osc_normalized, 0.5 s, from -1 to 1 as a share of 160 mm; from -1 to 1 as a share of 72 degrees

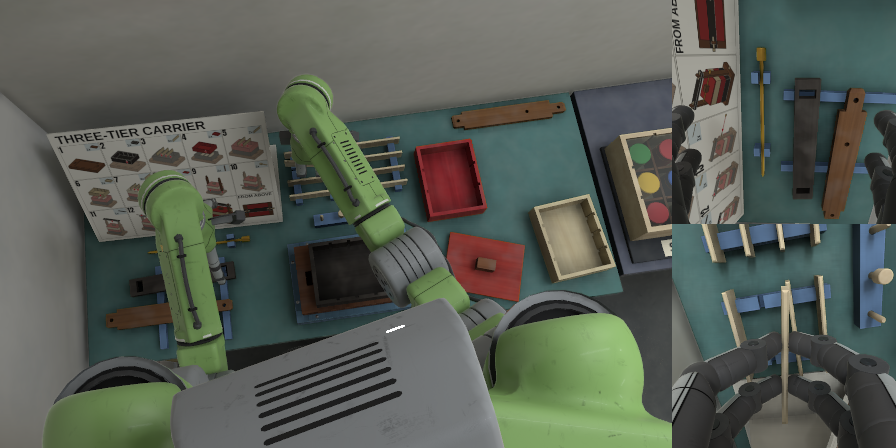R 539 -6 103, 1 0 -100, -99 14 -1, 0, tips 18 -7 146, 18 9 146, -18 8 146, -18 -8 146. L 392 210 145, 0 0 -100, -100 0 0, 126, tips 18 74 147, 18 -74 147, -18 -74 147, -18 74 147. Base. Camera 94 4 1235, 26 -3 -96, -15 -99 -1

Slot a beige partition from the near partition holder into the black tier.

[-0.519, -0.036, 0.261, 0.004, 0.005, -0.425, 1.00, 0.000, 0.000, 0.000, 0.000, 0.000, 0.000, 0.000, 0.000, 0.000, 0.000, 0.000, 0.000, 0.000, 0.000, 0.000, 0.000, 0.000, 0.000, -1.00, 0.000, 0.000, 0.000, 0.000, 0.000, 0.000, 0.000, 0.000, 0.000, 0.000, 0.000, 0.000, 0.000, 0.000, 0.000]
